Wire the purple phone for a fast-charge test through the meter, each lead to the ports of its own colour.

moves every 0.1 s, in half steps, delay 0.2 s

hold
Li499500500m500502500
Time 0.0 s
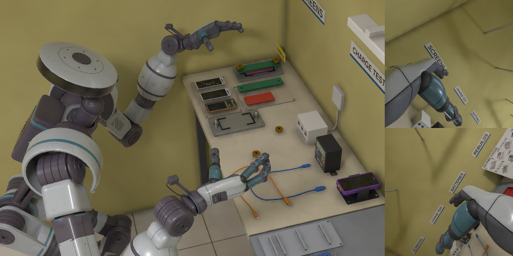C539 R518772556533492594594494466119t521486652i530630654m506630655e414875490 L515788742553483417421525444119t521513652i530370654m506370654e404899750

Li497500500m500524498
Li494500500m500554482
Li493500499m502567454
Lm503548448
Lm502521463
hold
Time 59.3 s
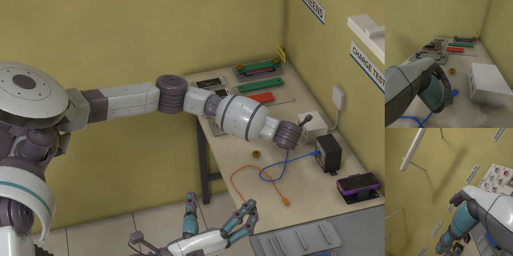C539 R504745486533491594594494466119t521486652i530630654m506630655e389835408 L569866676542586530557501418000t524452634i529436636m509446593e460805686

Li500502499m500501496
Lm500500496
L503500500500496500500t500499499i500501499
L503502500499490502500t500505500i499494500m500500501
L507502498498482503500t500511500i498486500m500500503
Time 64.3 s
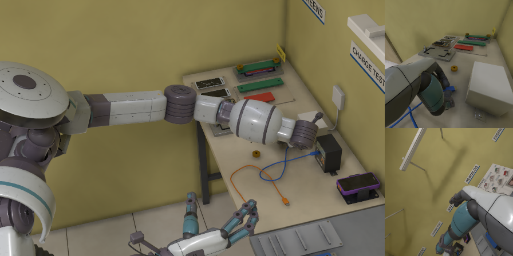C539 R504745486533491594594494466119t521486652i530630654m506630655e389834408 L572868676532588536575500434002t524459633i527428635m509445581e470807671

L495486519502536497500t501495499m500500498e459484569
L496490522502536497500t500494498i501506497
L496492525501536496500
L497494523501536496500
L499494524502536497500
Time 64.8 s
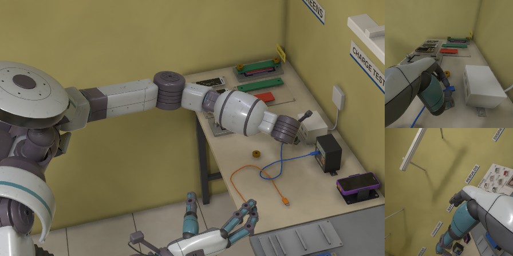C539 R504745486533491594594494466119t521486652i530630654m506630655e389834409 L572865681544586526550500413002t524459633i527428635m509445579e459804688

L499494524502534497500t501495498m500500499
L500496523502528497500t501494498e463484545
L504496518500522497500t501494497i501507496
L513498513500514497500t500495498i501506497
L518496509i501505497
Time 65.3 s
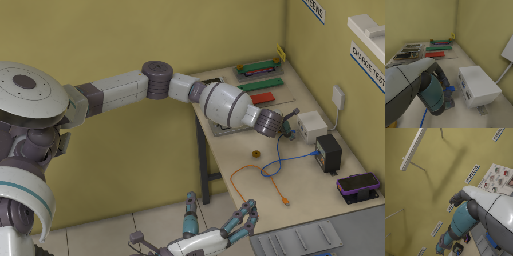C539 R504745486533492594594494466119t521486652i530630654m506630655e389835408 L572864686552585514525501403002t524459633i527428635m509445579e449801700

L513500503500502500500t500498499i501503498
Lm500500501
Lm500500502
hold
L500500500
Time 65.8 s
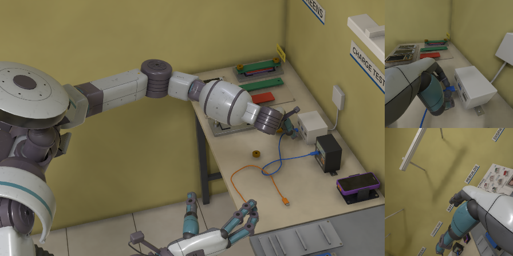C539 R504745486533492594594494466119t521486652i530630654m506630655e389834408 L575863687552584512522500402002t524459633i527428635m509445579e449801700

hold
hold
L502500501502498504500
L504498501504496505500i500503499m500500501
L506496502504496505500
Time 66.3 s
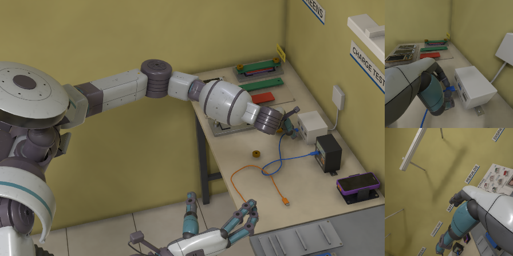C539 R504745487533492594594494466119t521486652i530630654m506630655e389835408 L575863687551585513523502403002t524459633i527428635m509445580e450801699

L505498504504496505500
L506500502
L507500501500498503500
L506500502
L506500502
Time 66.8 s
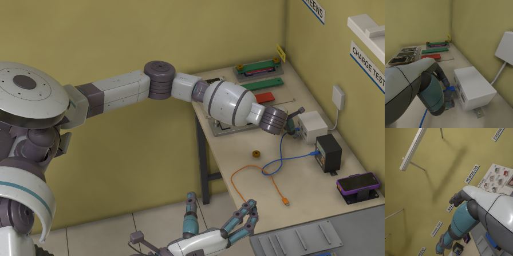C539 R504745486533492594594494466119t521486652i530630654m506630655e389834408 L576863687548586516525504403002t524459633i527428635m509445581e453801696

hold
L503500502
L503500502
L504500501
hold
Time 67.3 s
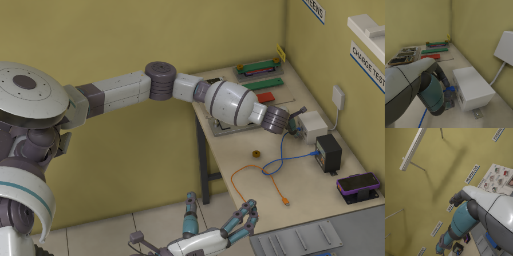C539 R504745486533492594594494466119t521486652i530630654m506630655e389834408 L577863688548587516525504403002t524459633i527428635m509445581e454801696

hold
hold
hold
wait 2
L486500495500498500500
L476502489500492500500
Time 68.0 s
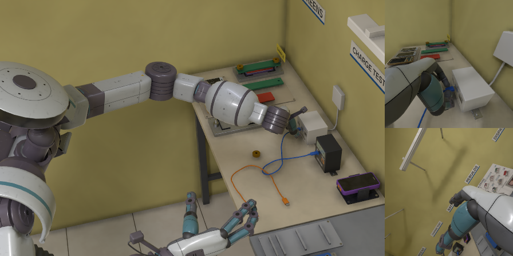C539 R504745486533492594594494466119t521486652i530630654m506630655e389834408 L578863688548586516525504403002t524459633i527428635m509445581e454801695

L478504486500480500500
L489506481500470500500t501496499i501504498e531506463
L497508478502464501500t501495499i501505498m500500499e543506448
L500510477500462503500t501494498i501506497m500500498
L500510477500460503500
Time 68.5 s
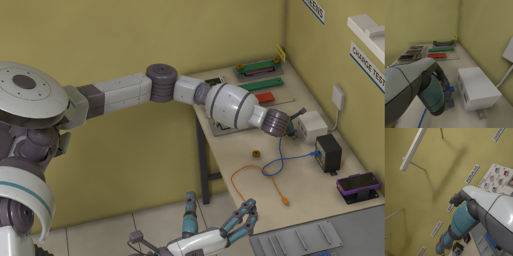C539 R504745487533492594594494466119t521486652i530630654m506630655e389834408 L573864685544586525543504410002t524459633i527428636m509445581e458803690

L500508477502460501500t501493497i501507496
L500508477500460500500
L502510478500460500500
L500510480502462501500
L500512480502466501500e538498425
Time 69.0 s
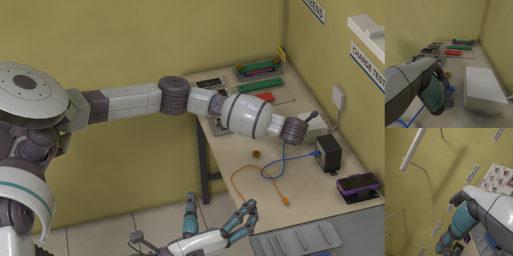C539 R504745486533492594594494466119t521486652i530630654m506630655e389834408 L573866680534586537570504428002t524459633i527429636m509445579e469807673

L501512486500472500500e534492437
L500514490500478500500e525494448
L499518494
L501518498500496500500t501495498i501506497
L500512500t500498499i500502499
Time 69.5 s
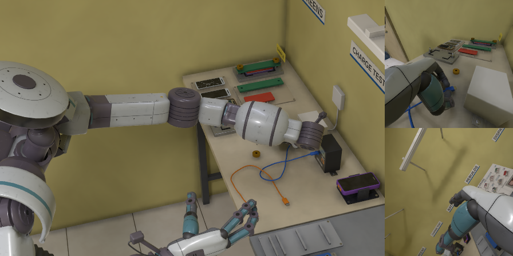C539 R504745486533492594594494466119t521486652i530630654m506630655e389834408 L572869676522586545586505449002t524459633i527429636m509445579e476806658

Lt500501500i500499500
hold
L500500500t500502500i500499500
Lt500502500i500498500
Lt500503500i499495500m500500502
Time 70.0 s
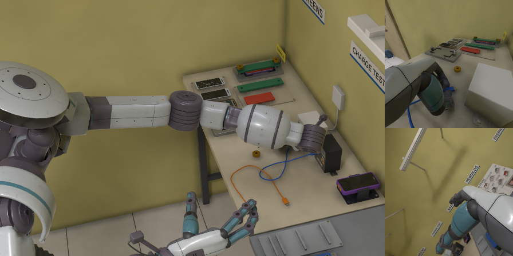C539 R504745486533492594594494466119t521486652i530630654m506630655e389834408 L572871676522586545586505449003t524460633i527428636m509445579e476807657

Lt500505500i499492500m500501507
Lt500503500m500502509
Lt500501500m500501509
Lm500500506
L501506498499500492500m500499504e489522511
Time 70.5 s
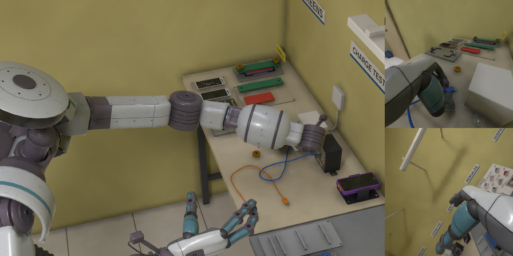C539 R504745486533492594594494466119t521486652i530630654m506630655e389834408 L572871676522586545586505449011t524464633i526419636m509446588e476807657

L500510497501500483500e475554519
L498512499500500480500e468568518
L499510502501500483500m500500501e473560509
Le484538501
L502510501501500496500i500500501
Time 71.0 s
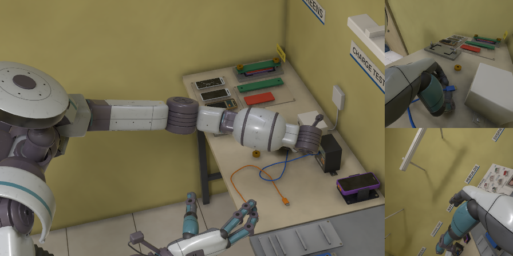C539 R504745486533492594594494466119t521486652i530630654m506630655e389834408 L573872676531584545586495449011t524464633i526420635m509446592e471818660

hold
hold
Li499499501
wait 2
L504506501
L506504502t500499500i500500501
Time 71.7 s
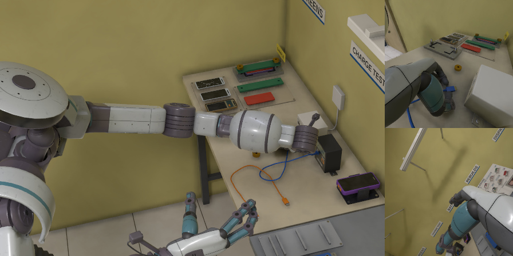C539 R504745486533491594594494466119t521486652i530630654m506630655e389834408 L573872676533583545586493449010t524464633i526420634m509446593e470820660

L506504502t500495500i500504501
L504504501
Li501504501
Lt500498500i501505500
Lt500498500i501505500
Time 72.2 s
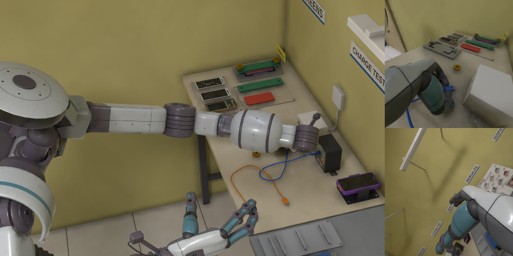C539 R504745486533492594594494466119t521486652i530630654m506630655e389834408 L573872676533583545586493449004t524459633i527424635m509446593e471819660

Lt500502500i499500500
Lt500498498i500503498m500500499
Lt501493496i501507496m500501496
Lt501490495i502510495
Lt501493497i501507497m500500496
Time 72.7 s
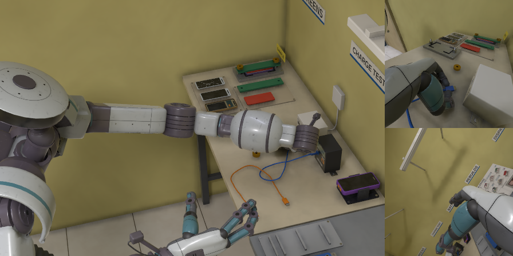C539 R504745486533492594594494466119t521486652i530630654m506630655e389834408 L574872676533583545586493449002t524459633i527427634m509446591e471820660

Lt501494498i501506497m500500496
Lt501495499i501505498m500500496
Lt501494498i501506497m500500496
Lt501493497i501507496m500500496
Lt501492497i501508496m500500496
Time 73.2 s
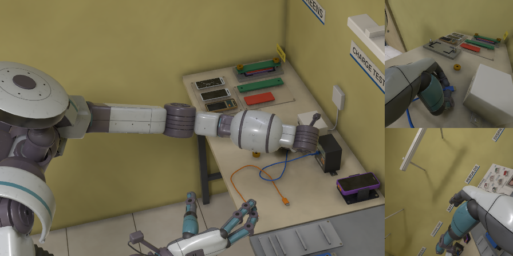C539 R504745486533492594594494466119t521486652i530630654m506630655e389834408 L574872676534583545586493449001t524458632i527427635m509446585e471820660

Lt501492496m500500496
L500500500t501490496i502510495m500499497
L499496502500506500500
L498490503501512498500t501492497i501509496m500498499
L495480506500520497500t501495499i501506498m500499499
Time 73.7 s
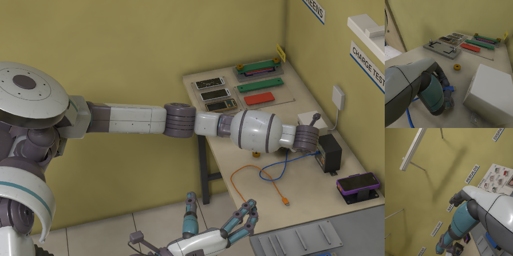C539 R504745486533492594594494466119t521486652i530630654m506630655e389834408 L574872676534583545585493448001t524458632i527427635m509445579e470820661

L494474508500528497500t501496499i501505498
L493476512500532497500
L493482515498534496500t501494498i501506497
L498484519498536496500t501493497i501507496
L498488522500536497500t501492497i501509496e454490568
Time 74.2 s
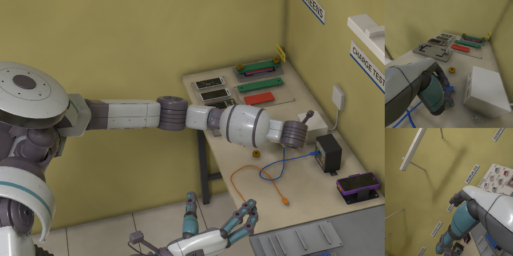C539 R504745486533491594594494466119t521486652i530630654m506630655e389835408 L573867678546582535570491429002t524458633i527428635m509444579e461821676

L497492523501536496500t501493497i501508496e456486567
L499492524499536494500t501495498i501506497
L499494524498534496500t501493498i501507496
L499494524498532496500t502492497i502508495
L504494521500528497500t502491496i502510494
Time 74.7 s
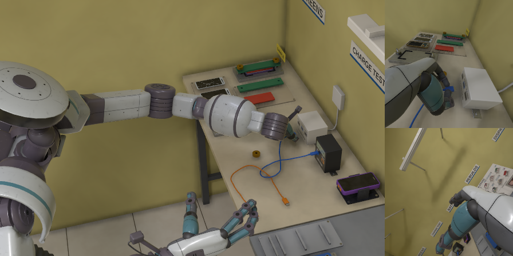C539 R504745486533491594594494466119t521486652i530630654m506630655e389834408 L573864684558580516541489410001t524458633i527428636m509444579e449818692

L506494518500522497500t501490496
L513498513498514499500t501492497i502509495
L517500508498508499500t501495498i501506497
L513500503t501496498i501505497
hold
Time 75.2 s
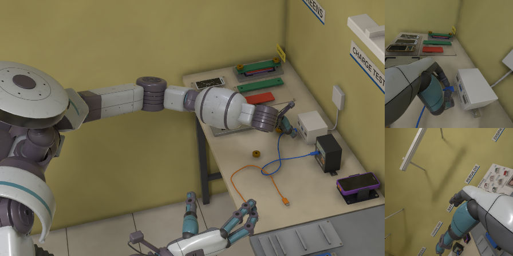C539 R504745486533492594594494466119t521486652i530630654m506630655e389834408 L576864687561579507527487405001t524458633i527428635m509444579e444817698

hold
Lt501496499
hold
hold
hold
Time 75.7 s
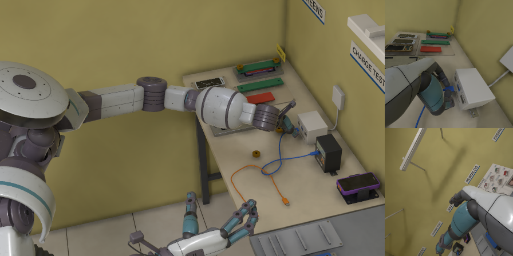C539 R504745486533492594594494466119t521486652i530630654m506630655e389834408 L576864687561579507527487405002t524458633i527428635m509444579e444817698

L503498502506498505500
L506498502511496509500
L508498499508496506500
L506500499
hold
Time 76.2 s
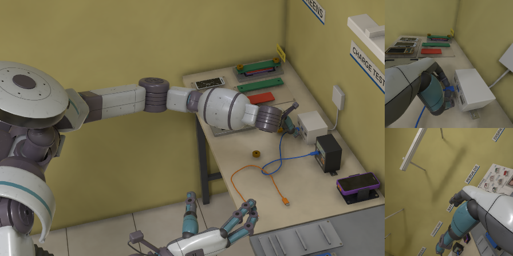C539 R504745486533492594594494466119t521486652i530630654m506630655e389834408 L577863687558581512530493405002t524459633i527428635m509444579e447816696

hold
L500500500
hold
hold
hold
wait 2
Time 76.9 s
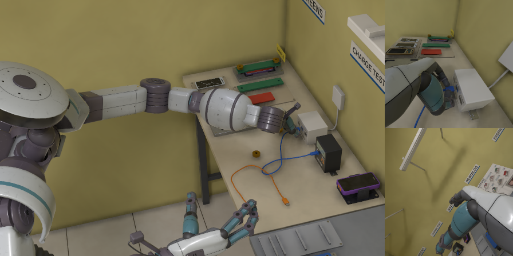C539 R504745486533492594594494466119t521486652i530630654m506630655e389834408 L577863687558581512530493405002t524459633i527428635m509444579e448817695

L501500498
hold
L503500500
L504500501
hold
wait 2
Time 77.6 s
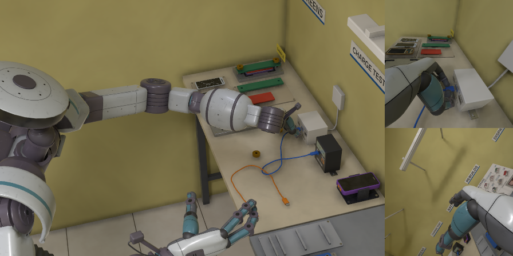C539 R504745486533492594594494466119t521486652i530630654m506630655e389834408 L578863687557581512530493405002t524459633i527428635m509444579e448817695

hold
hold
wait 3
L502502501
hold
L502500501
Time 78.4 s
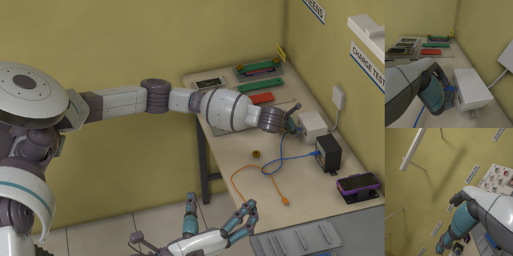C539 R504745486533492594594494466119t521486652i530630654m506630655e389834408 L578863687558581512530493405002t524459633i527428635m509444579e448817695

L503500502t501495498i501506497
Lt501494498i501507496
Lt501493497i501508495
Lt501491497i502509495
Lt502490496i502510494
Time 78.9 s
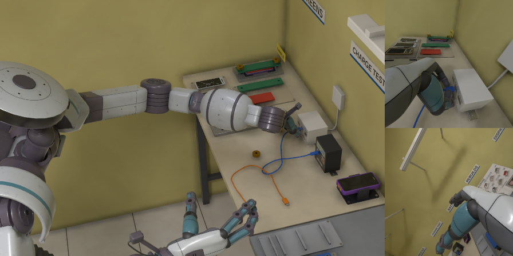C539 R504745486533492594594494466119t521486652i530630654m506630655e389834408 L578863688558581512530493405002t524458633i527428635m509444579e448817695

hold
hold
L503500500
L504500501
L506500502e506492499
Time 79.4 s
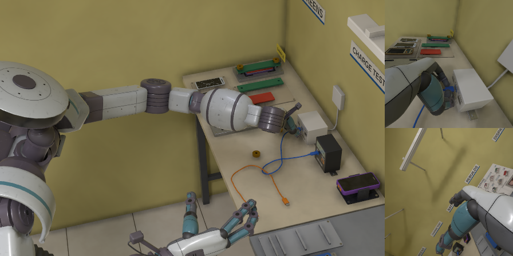C539 R504745486533492594594494466119t521486652i530630654m506630655e389834408 L578863687558581512530493405002t524458633i527428635m509444579e448817694

hold
hold
hold
L504500501
hold
hold
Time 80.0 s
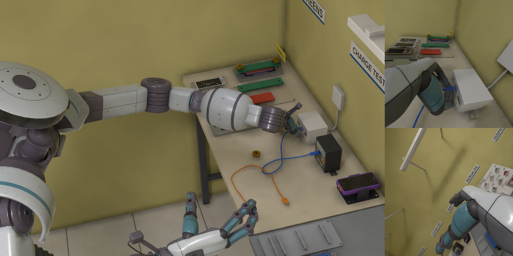C539 R504745486533492594594494466119t521486652i530630654m506630655e389834408 L578863688558581512530493405002t524458633i527428635m509444579e449816695

L507500501t502485493i503515491
L509500502t503484493i504516490
L512500501t503483493i504517490
L512500501
hold
hold
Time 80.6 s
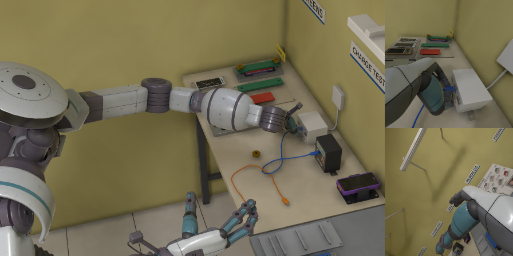C539 R504745486533491594594494466119t521486652i530630654m506630655e389834408 L579863688558581512530493405001t523458633i527428635m509444579e449816694

Li504518489
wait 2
L510500503t505478489i505523485
L513500503t505477488i505524484
L515500504t505476488
L516500502i506524483
L515500504
L513500503
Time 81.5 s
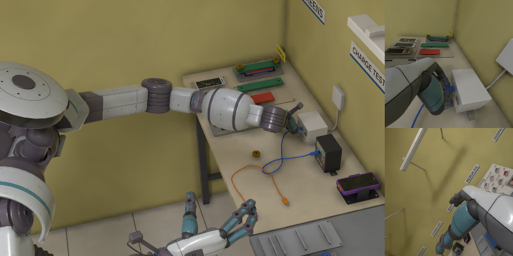C539 R504744486533491594594494466119t521486652i530630654m506630655e389834408 L580863688558581512530493405001t523457633i527427636m509444579e450816693

hold
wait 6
L509500502t504488495i503514492
L504500501t499500500i500501500
L503500500t500501500i500499500
L502500497t500501500
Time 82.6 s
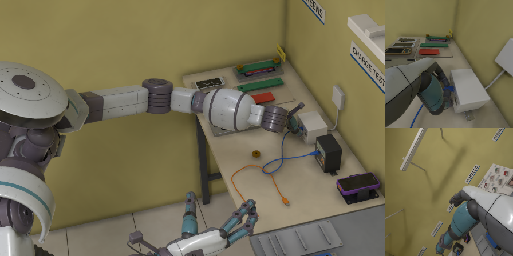C539 R504745486533491594594494466119t521486652i530630654m506630655e389834408 L580863688558581512530493405001t522457633i527427636m509444579e450816693

L502500494t501501500i500499500
L501494493t501502500i500499500
L495482494t500504500i499496500
L489470494t500501500i500499499
L475464493t500503500i500496499m500500501
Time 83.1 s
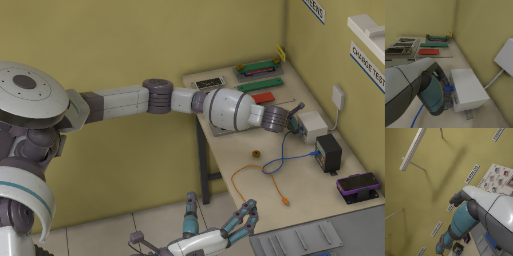C539 R504745487533492594594494466119t521486652i530630654m506630655e389835408 L581863687558581512530493405005t523459633i526424637m509444579e450816693

L463468489500502500500t501506500i499494499m500501507e479486527
L452476473502512501500e469486537
L452482458503522502500m500500507
L461494446505530504500m500500507
L475498445504536505500t501500500m500500507
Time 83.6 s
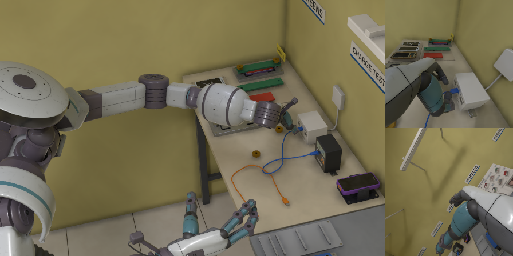C539 R504745486533491594594494466119t521486652i530630654m506630655e389835409 L572855683558581510525494403014t523466633i526417635m509445585e443813701

L485506445504538505500
L487506445502538504500e477490523
L487506445502538504500i500501500e478488521
L489502446503538502500e480490520
L489504443503538502500e482492516
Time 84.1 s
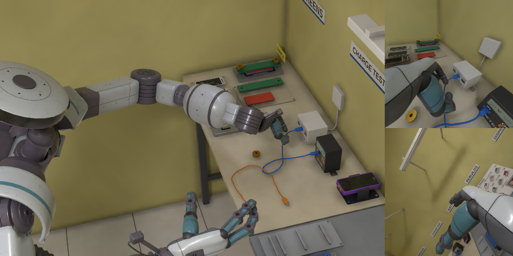C539 R504745486533492594594494466119t521486652i530630654m506630655e389835408 L566855668556583495493498400015t524466633i526417635m509445592e437811707

L489506446502538504500
L490504444502538504500
L489504446503538502500
L489504446503538502500
L489504446502538504500
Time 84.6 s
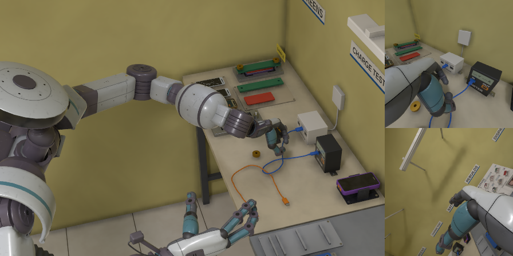C539 R504745486533492594594494466119t521486652i530630654m506630655e389834408 L563856652549585479460500408014t524466633i526418635m509445592e434810710

L490506444502538504500e494488508
L490506444503538502500
L490504444503538502500
L489506443502538504500
L490504444502538504500
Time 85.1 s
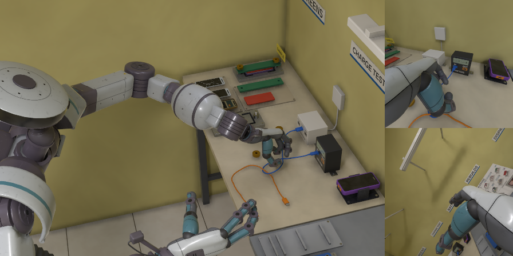C539 R504745486533492594594494466119t521486652i530630654m506630655e389834409 L559858637537587468432502427014t524466633i526418635m509445592e432808711

L490504444502538504500
L490504444503538502500e510490497
L492506445503536502500e514488495
L494504452502532504500
L495502461500526503500
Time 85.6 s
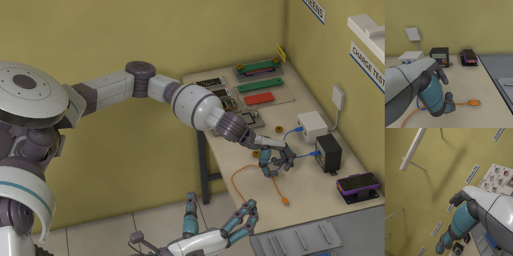C539 R504745486533492594594494466119t521486652i530630654m506630655e389835408 L556859622522589460411501454014t524466633i526418635m509445592e435807710

L497502478502516501500
L499500492
hold
hold
hold
